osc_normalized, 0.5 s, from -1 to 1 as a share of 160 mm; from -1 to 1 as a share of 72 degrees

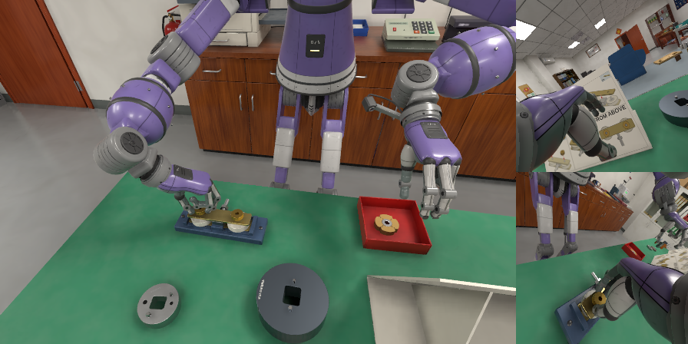R 523 -211 63, 0 0 -100, -46 89 0, 22, tips 15 28 125, 24 65 126, 6 64 126, -10 40 66. L 530 218 172, 42 2 -91, -88 -22 -41, 66, tips 15 -6 124, 24 -87 126, 6 -87 125, -10 -40 66. Base. Camera 912 40 534, -74 -20 -65, -22 97 -5

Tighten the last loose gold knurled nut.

[0.001, 0.000, -0.003, -0.003, 0.001, -0.438, 0.90, 0.006, 0.057, -0.017, -0.005, -0.042, -0.011, 0.000, -0.016, -0.016, 0.000, 0.000, -0.031, 0.000, 0.000, 0.000, 0.000, 0.000, 0.000, -0.38, 0.000, 0.000, 0.000, 0.000, 0.000, 0.000, 0.000, 0.000, 0.000, 0.000, 0.000, 0.000, 0.000, 0.000, 0.000]
